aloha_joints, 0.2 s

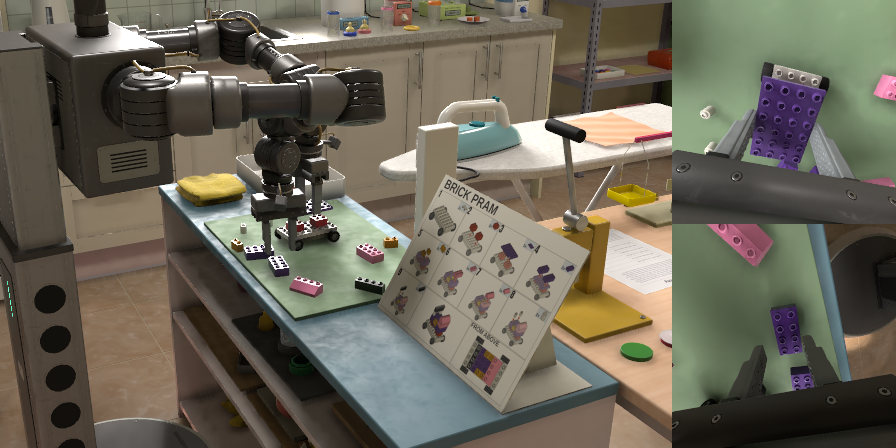R joints 90 20 -114 129 -71 -15 116, 367 -157 64, 1 0 -100, -98 18 -1, 43. L joints 94 -8 -111 78 -70 8 -2, 503 -39 97, 0 0 -100, 2 -100 0, 63. Torso joints 715. Base. Camera -426 -1751 842, 47 80 -38, 86 -51 0
[1.644, -0.147, -1.931, 1.364, -1.223, 0.148, -0.027, 0.57, 1.579, 0.351, -1.994, 2.248, -1.233, -0.257, 2.029, 0.39, 0.715, 0.000, 0.000, 0.000]

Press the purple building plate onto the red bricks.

[1.619, -0.157, -1.934, 1.374, -1.209, 0.119, -0.013, 0.46, 1.557, 0.359, -2.005, 2.258, -1.231, -0.283, 2.074, 0.39, 0.715, 0.000, 0.000, 0.000]
